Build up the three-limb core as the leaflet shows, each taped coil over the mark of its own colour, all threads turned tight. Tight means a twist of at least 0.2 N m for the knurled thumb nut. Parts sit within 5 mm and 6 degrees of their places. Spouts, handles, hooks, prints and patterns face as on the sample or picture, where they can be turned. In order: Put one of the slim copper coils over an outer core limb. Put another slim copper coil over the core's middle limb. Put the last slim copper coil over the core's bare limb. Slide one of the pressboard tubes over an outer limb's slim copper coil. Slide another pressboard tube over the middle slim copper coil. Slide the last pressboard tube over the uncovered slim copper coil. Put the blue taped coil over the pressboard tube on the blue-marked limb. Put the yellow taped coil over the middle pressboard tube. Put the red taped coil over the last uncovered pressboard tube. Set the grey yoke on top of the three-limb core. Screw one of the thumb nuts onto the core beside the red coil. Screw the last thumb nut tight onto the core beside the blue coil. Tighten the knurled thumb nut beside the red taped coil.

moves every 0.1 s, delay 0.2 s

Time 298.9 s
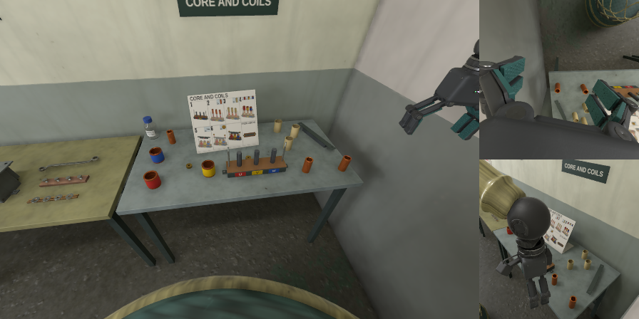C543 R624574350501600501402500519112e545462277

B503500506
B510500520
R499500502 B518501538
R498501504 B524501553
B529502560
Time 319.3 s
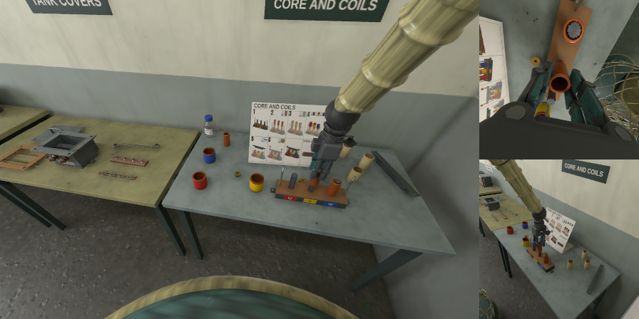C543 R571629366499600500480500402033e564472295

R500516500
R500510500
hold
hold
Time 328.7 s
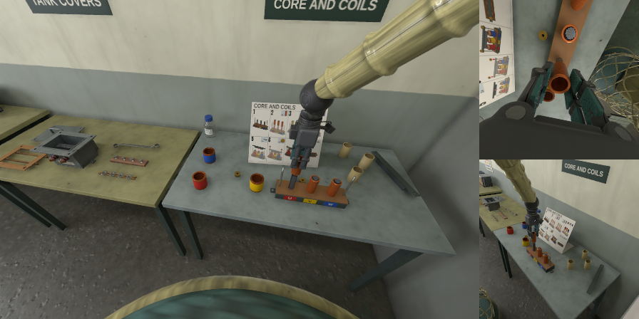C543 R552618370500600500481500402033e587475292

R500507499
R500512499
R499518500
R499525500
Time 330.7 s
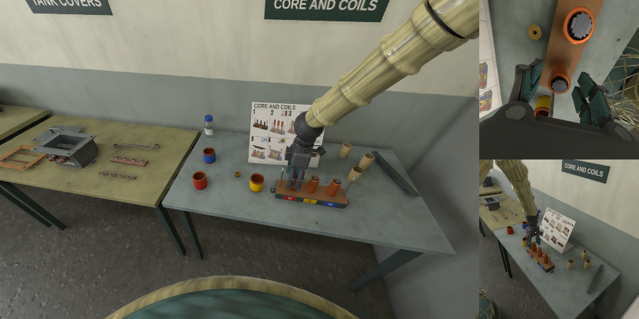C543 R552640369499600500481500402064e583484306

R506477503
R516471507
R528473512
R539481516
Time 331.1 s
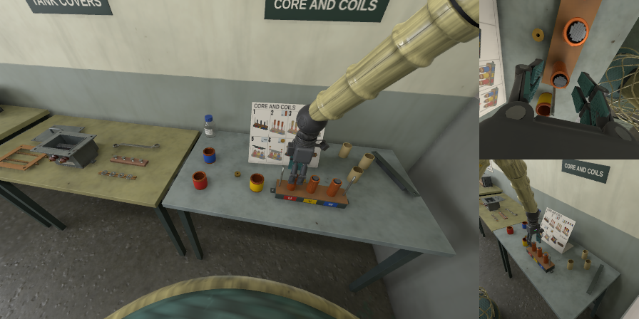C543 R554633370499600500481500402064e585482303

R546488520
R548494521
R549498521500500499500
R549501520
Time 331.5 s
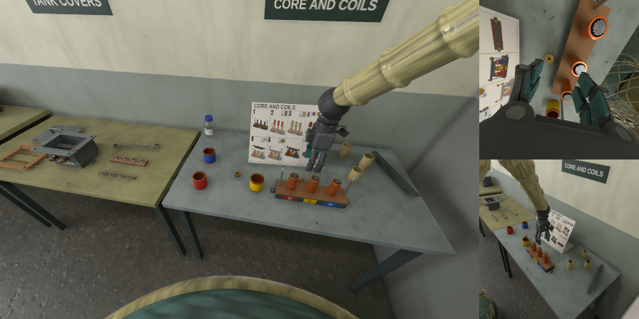C543 R574625379499600500481500402064e601483297

R548503520
R548504521e527518502
R548505521e526520503
R548506520e524520504
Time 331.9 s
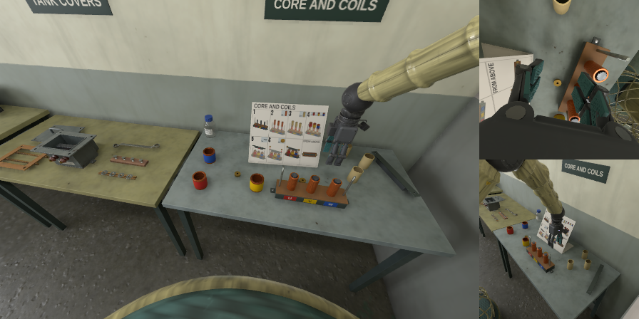C543 R593625386499600500481499402064e610488297

R548507520
R548508520501501499500
R548510520
R547510521
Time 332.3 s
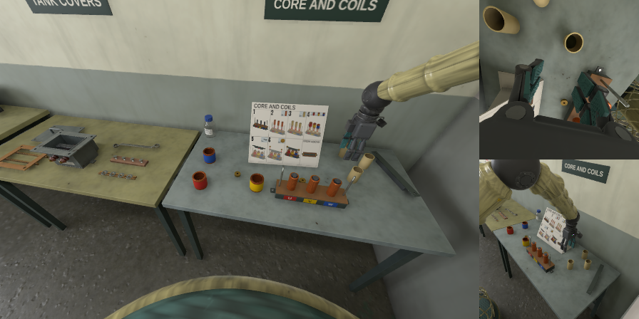C543 R614628395500600499481499402064e621498299

R546511520
R545512520
R540511517
R532510514
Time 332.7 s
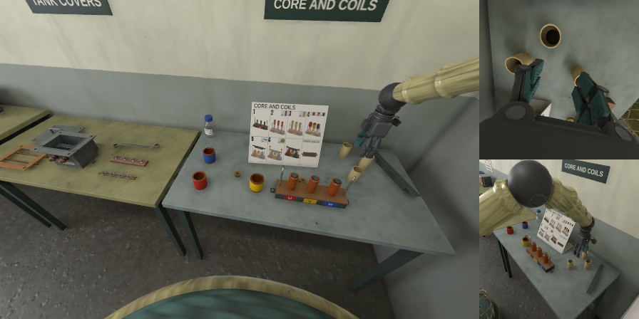C543 R637634404500600499480499402064e631511303

R522508510
R512506506
R506503503
hold
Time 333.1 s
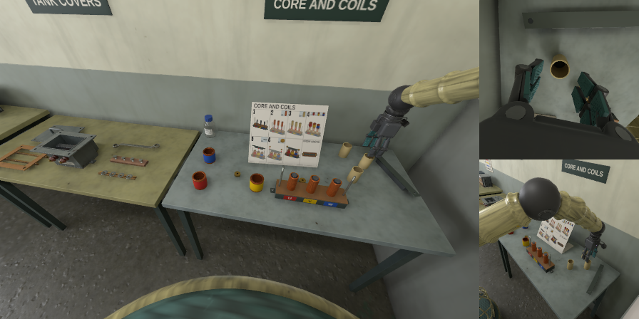C543 R647637408500600500480500402064e634518306

hold
hold
hold
R498508498
R497516496
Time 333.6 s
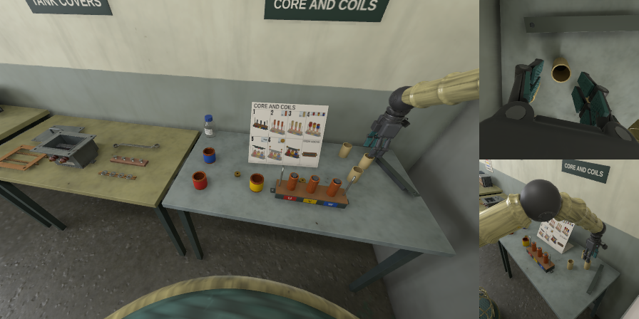C543 R648638409500600500480500402064e634519306

R498522497
R499522499
R500518500
R500512500
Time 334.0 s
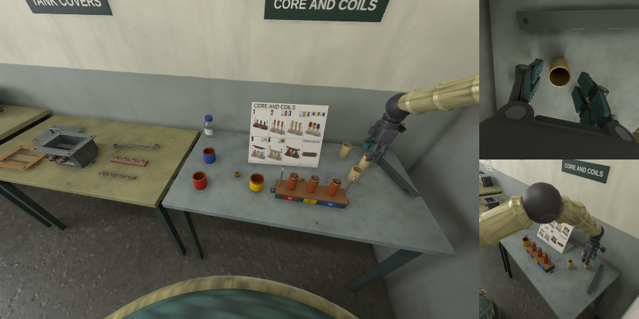C543 R648645408500600500480500402064e634521308

R499505500
hold
hold
hold
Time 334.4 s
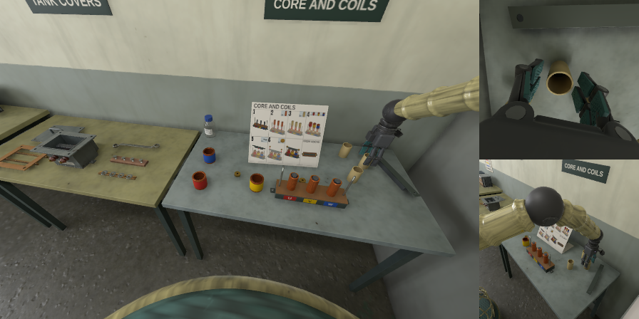C543 R648650408500600500480500402064e635524310

R500500500500500500473
hold
hold
hold
R499495500
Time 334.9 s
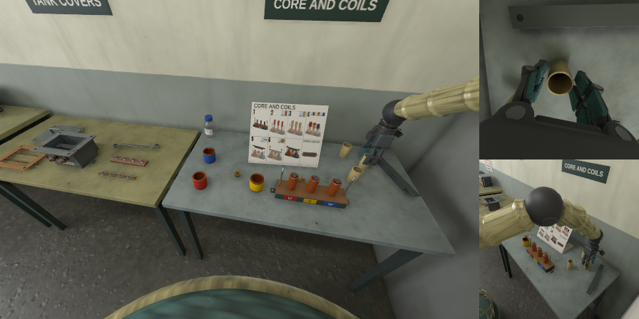C543 R648650408500600500480500402039e635524310

R499485499
R495473496500500500497e502486488
R488463491e500476482
R479461484
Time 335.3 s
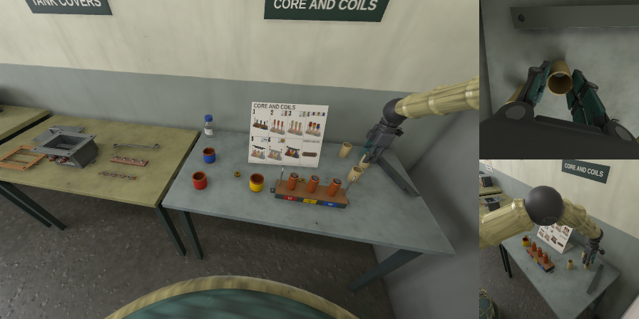C543 R648648408500600500480500402039e634523308

R470463477
R465469472
R463474470
R461479469
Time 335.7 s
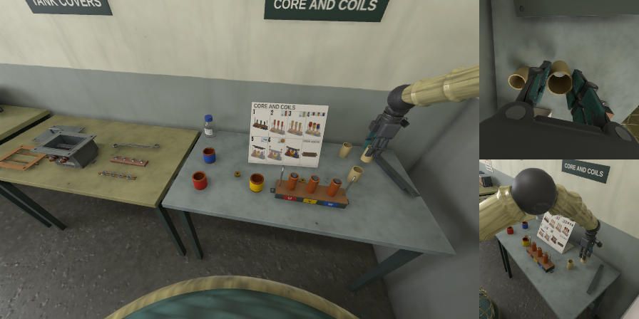C543 R639632401500600500480501402039e633510300

R459481468
R458483467
R458486466
R458489466
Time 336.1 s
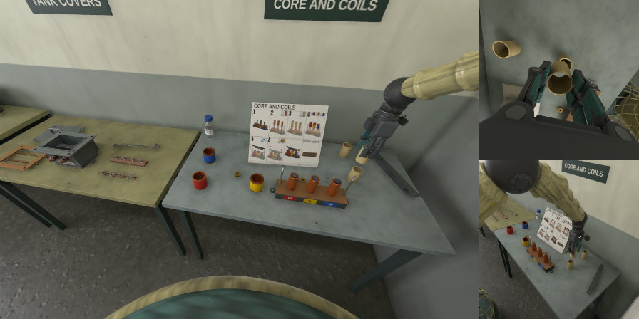C543 R621622387501600501480501402039e625492288

R458490466
R459492467
R461494469
R468498474
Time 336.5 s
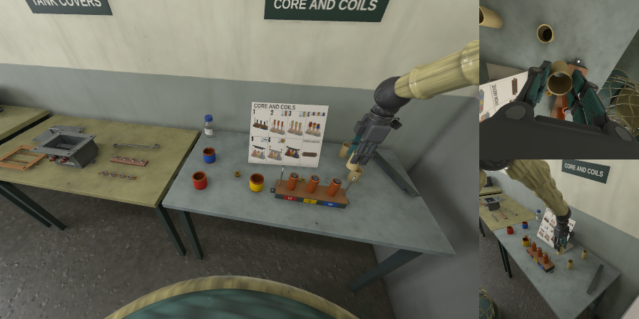C543 R605617374501600501480501402039e619484282

R477501482
R486503489
R493506495e501501502
R498505499
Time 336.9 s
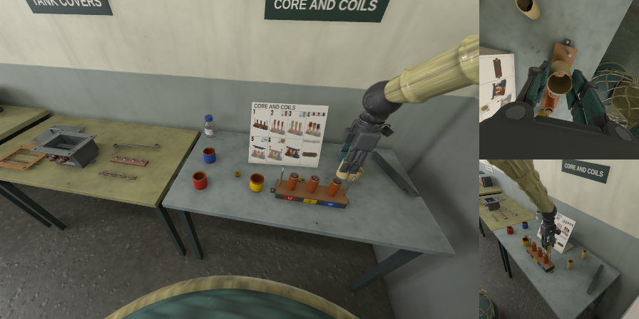C543 R591616363500600501480501402039e612477277

R500503500
hold
hold
R499502500
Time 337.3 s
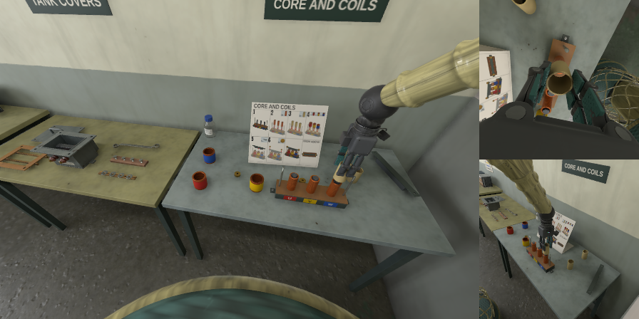C543 R590618362500600500480500402039e612477278

R499505500
R499508500
R499508500
R499508500
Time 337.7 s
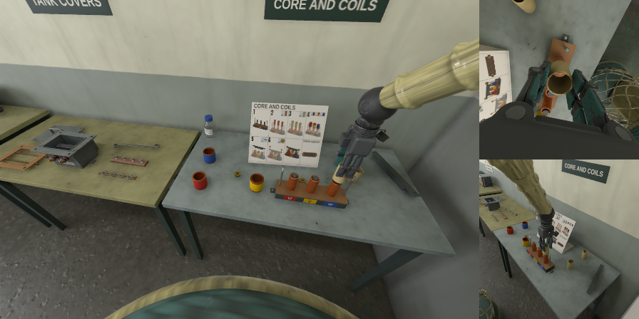C543 R589620362500600500480500402039e612478279

R500508500
R500513499
R500519499
R500525500
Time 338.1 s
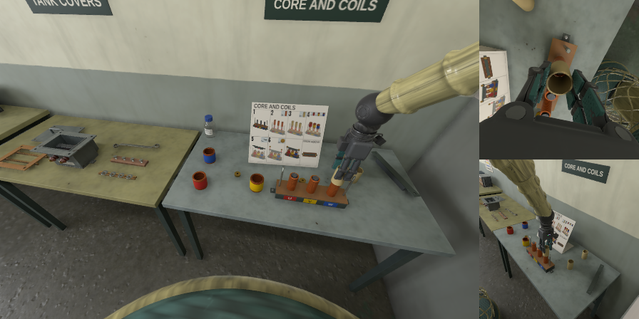C543 R589624362500600500480500402039e611479281

R500528500
R499526500
R499522500
R499516500
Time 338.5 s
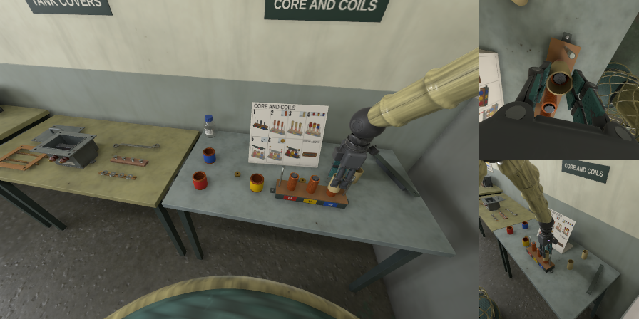C543 R590635362500600500480500402039e610483288

R500510500
R500504500
hold
hold
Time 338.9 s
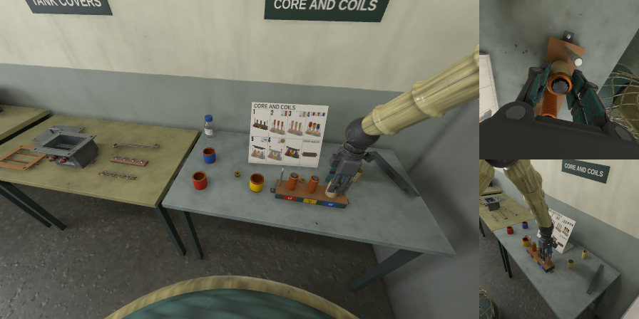C543 R589641362500600500480500402039e609486294

R500501500500500500525
hold
hold
hold
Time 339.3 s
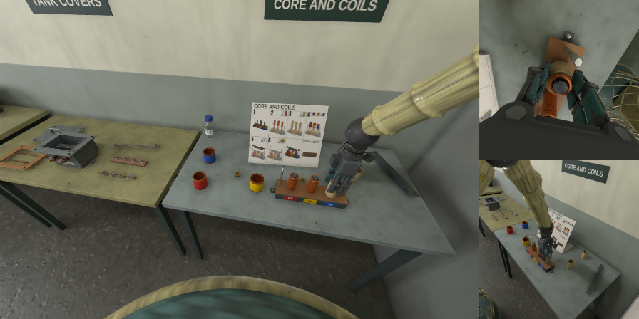C543 R589641362500600500480500402049e609486294

R500494500
R500485500
R500471500
R501458501
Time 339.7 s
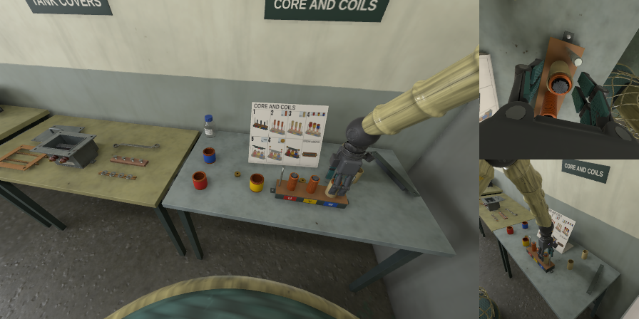C543 R589640362500600500480500402064e609486294

R508455506
R519460514
R530472522
R539487529
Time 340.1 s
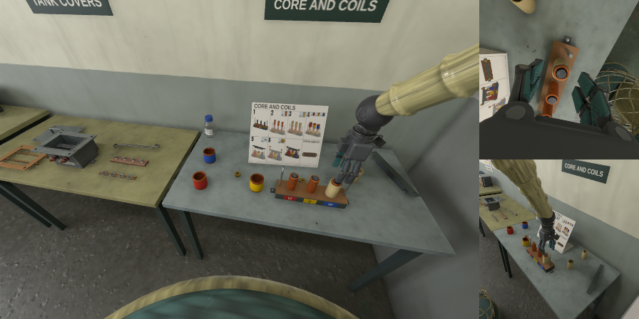C543 R594621365500600500480501402064e614480281

R543502532e524522511
R543514532
R541523529
R537530527
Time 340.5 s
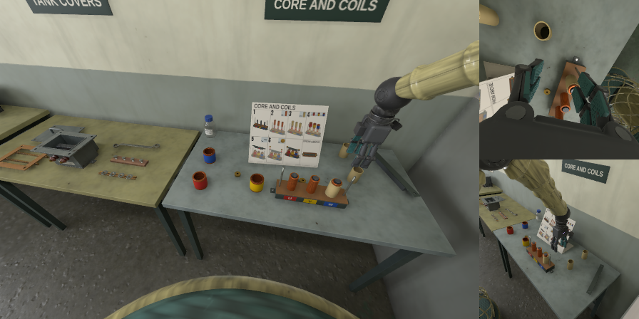C543 R611620378500600500480500402064e623488284

R528534522
R519534515
R511527508
R504518503
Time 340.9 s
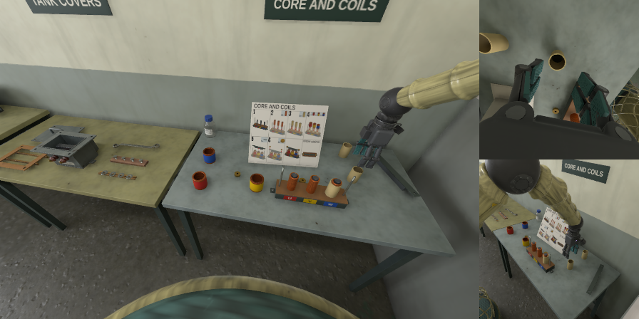C543 R623631386500600499480499402064e628497291

R500509501
R499503500
hold
hold
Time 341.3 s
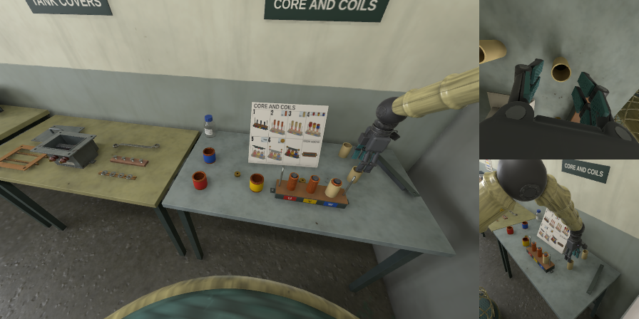C543 R625638388500600500480500402064e629503296

hold
R499508498
R499516497
R499522498
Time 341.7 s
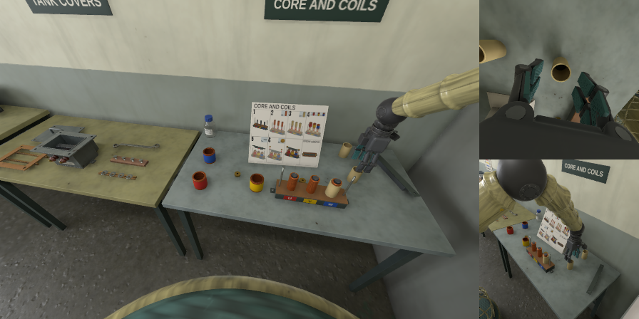C543 R625639387500600500480500402064e629503297

R500522500
R500518500
R500512500
R499505500
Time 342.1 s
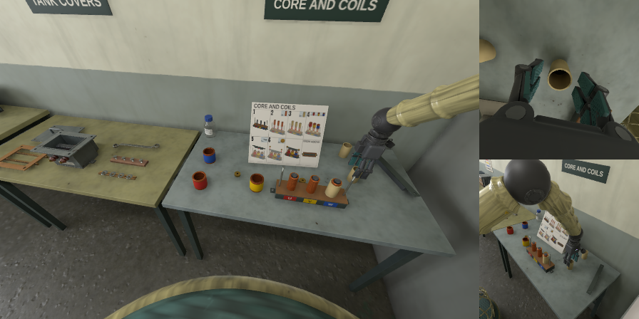C543 R625649387500600500480500402064e629507301

R499501499
hold
hold
R500500500500500500473
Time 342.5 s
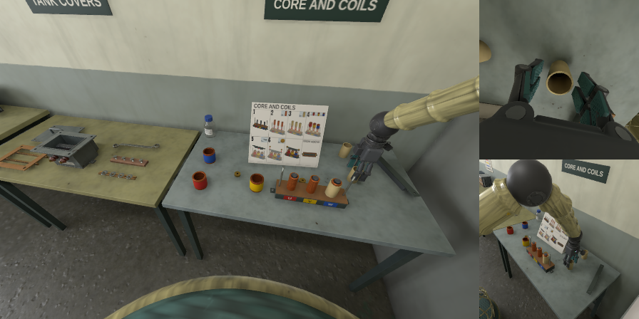C543 R625650387500600500480500402064e629508302

hold
hold
hold
R500498500
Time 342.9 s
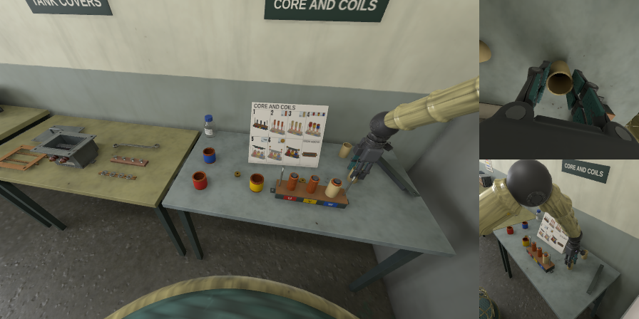C543 R625650387500600500480500402039e629508302

R499490500500500500497
R498479500
R494466498
R489457495e498478478
R480455492e494474477
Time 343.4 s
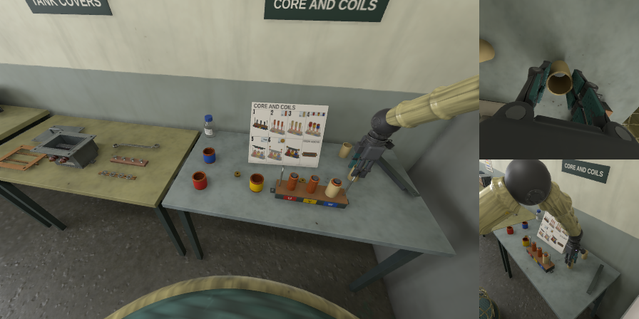C543 R625646387500600500480500402039e629505299

R471458488e487472479
R462464486500499500500
R457470484
R454477482
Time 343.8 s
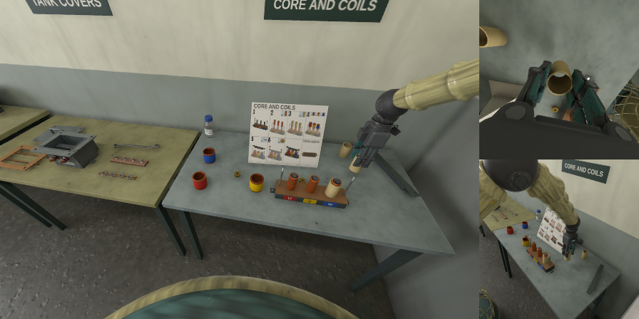C543 R617628384500600500480500402039e625494290

R452483481
R451488481
R451491481
R453496481
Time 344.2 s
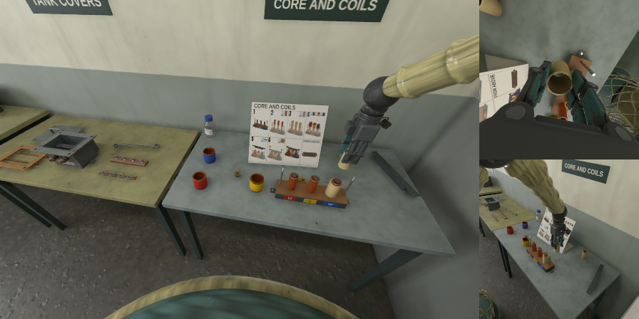C543 R595617375500600501481501402039e612481284

R456500483
R466503487
R477505491
R489507495
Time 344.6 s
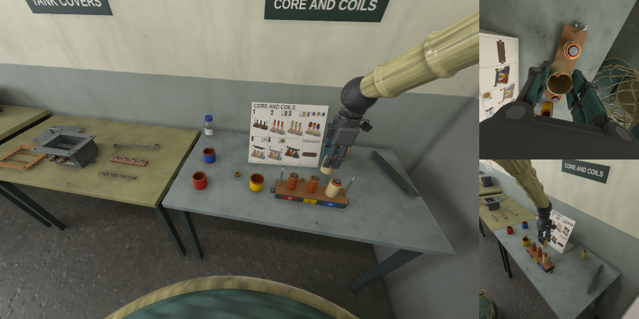C543 R577615368500600501481501402039e604476284

R496507499
hold
R500501500
hold
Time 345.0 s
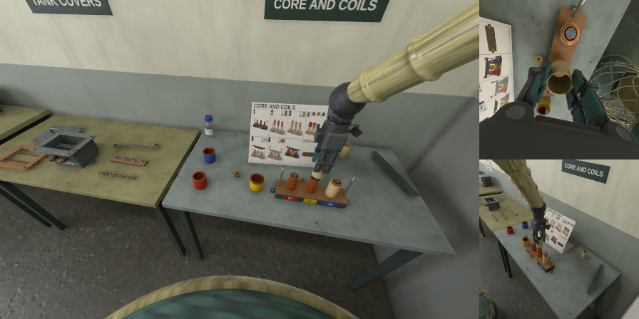C543 R571618366500600500481500402039e600476286

hold
R499503500
R498505500499500500500
R499507500
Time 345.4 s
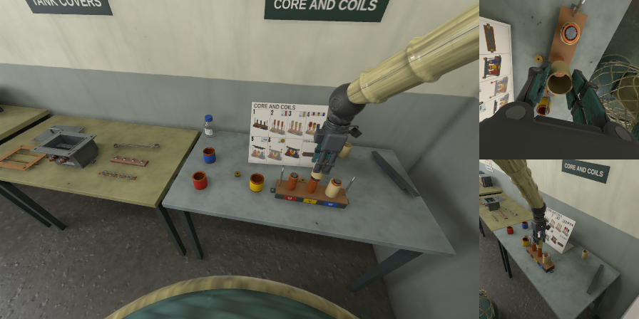C543 R571618366500600501481500402039e600476286

R500508500
R500508500
R500508500
R500513500
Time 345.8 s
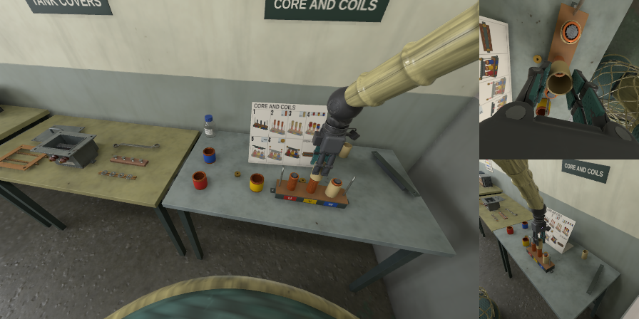C543 R571621366500600500481500402039e599477288

R500519500
R500524500
R499528500
R499527499
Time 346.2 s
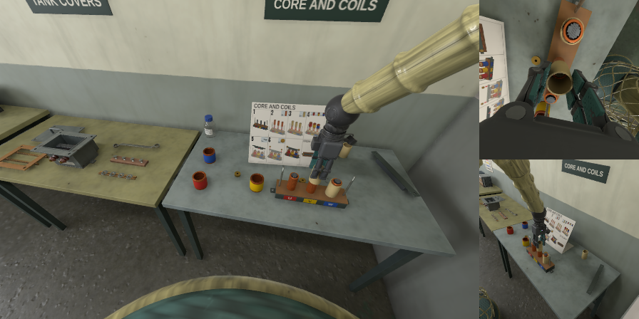C543 R571628366500600500481500402039e598480294

R499523499
R500516500
R500510500
R500505500
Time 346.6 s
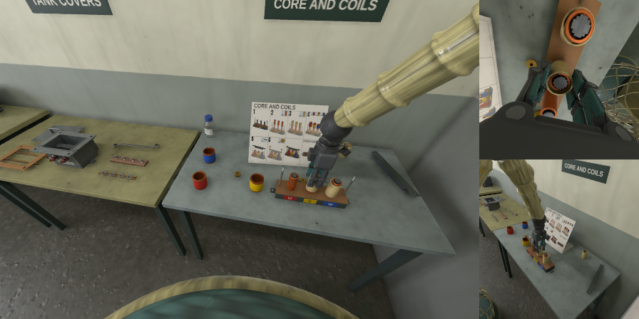C543 R571638366500600499481499402039e596484300

hold
hold
R500500500
hold
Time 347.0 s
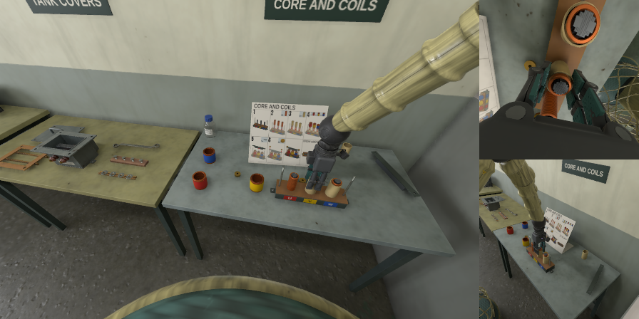C543 R571641366500600500481500402039e596485302

hold
hold
R500500500500500500525
hold
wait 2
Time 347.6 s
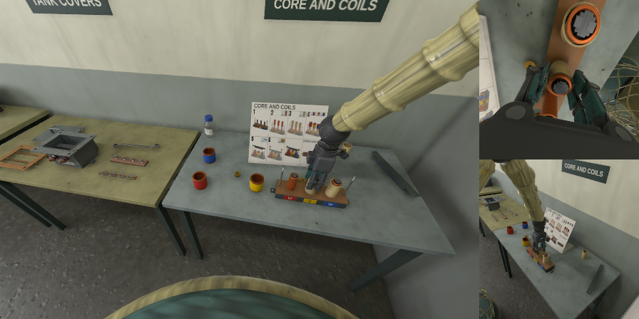C543 R571641366500600500481500402053e596485302

R499496500
R500489500
R502478501
R506467506
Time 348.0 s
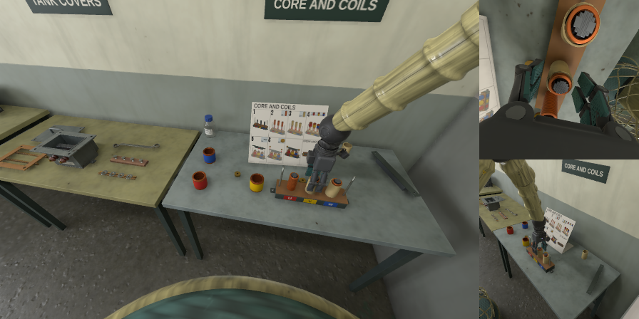C543 R571639366500600500481500402064e596484300

R513464514
R523469525
R530478532
R535487537
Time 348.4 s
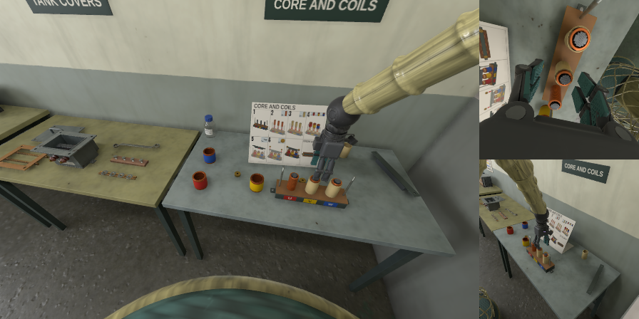C543 R575626370500600500481500402064e600481294

R536495538
R536501538
R536505538
R536507538
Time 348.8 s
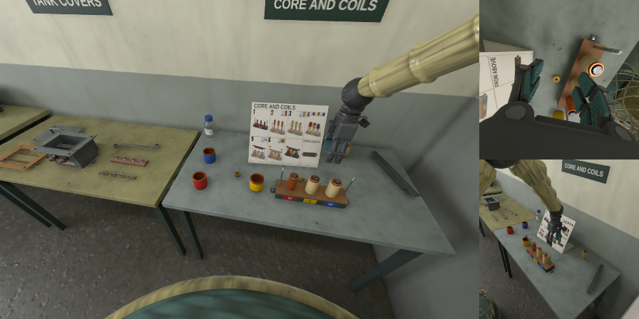C543 R590622386499600499481499402064e609486295

R535509538
R535512537
R535514537
R535515537
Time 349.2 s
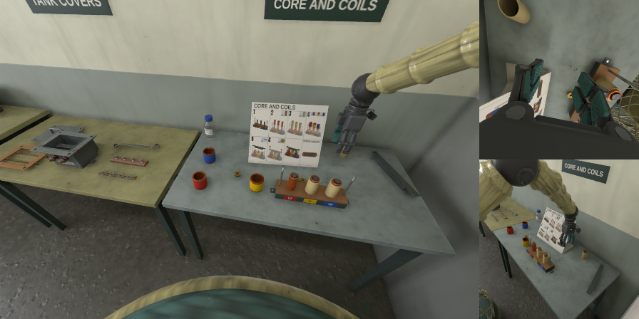C543 R606625402499600499481499402064e616497303

R534516537
R533517535
R530517532
R524516526
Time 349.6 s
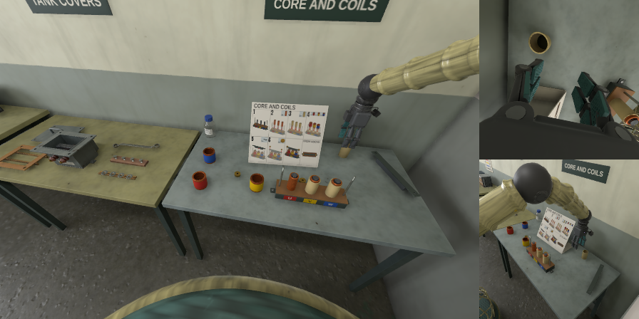C543 R621631418500600499481499402064e620511313

R517513519
R509509511502501499500
R504505505
R501501502
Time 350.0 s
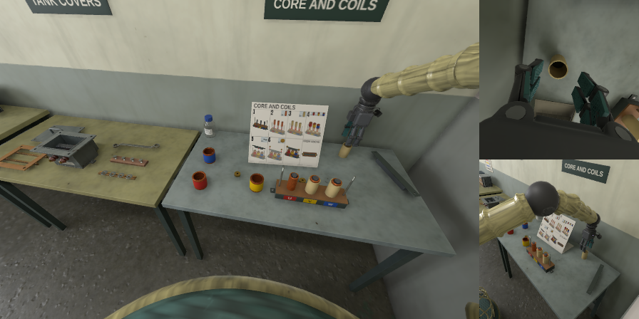C543 R631638428500600499480499402064e621525321

hold
hold
hold
R499508498
R498516497500499501500
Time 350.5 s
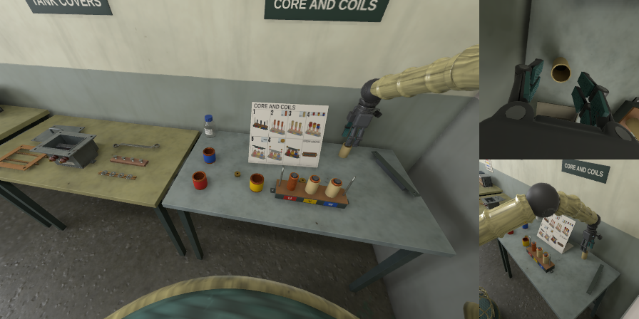C543 R632638428500600500480500402064e621526321

R499522497e505512504
R499522499500500500500e504513504
R499518500
R499512500
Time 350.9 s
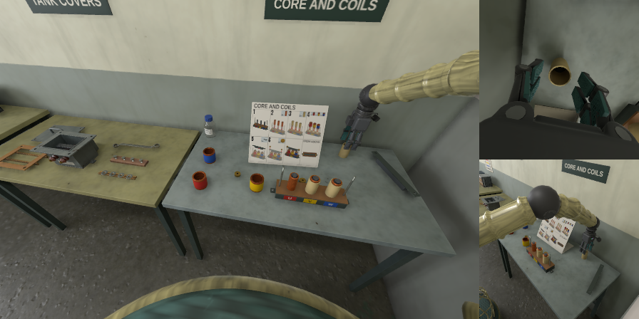C543 R631644427500600500481500402064e622529322

R500505500
R500501500
hold
hold
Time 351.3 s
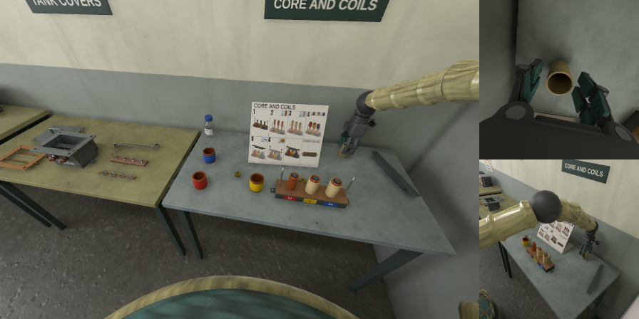C543 R631650427500600500481500402064e622532324

R499499500500500500473
hold
hold
hold
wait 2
